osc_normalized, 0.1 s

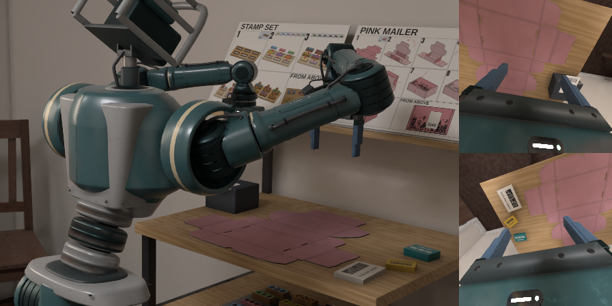R 464 -202 270, 0 1 -100, 0 100 1, 107. L 495 122 213, 1 -1 -100, 0 100 -1, 107. Base. Camera -906 -1229 567, 69 70 -18, 71 -70 2

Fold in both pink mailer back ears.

[0.063, 0.030, -0.128, 0.016, -0.002, -0.001, -0.23, 0.044, 0.034, -0.095, -0.023, -0.002, 0.000, -0.21, 0.000, 0.000, 0.000]
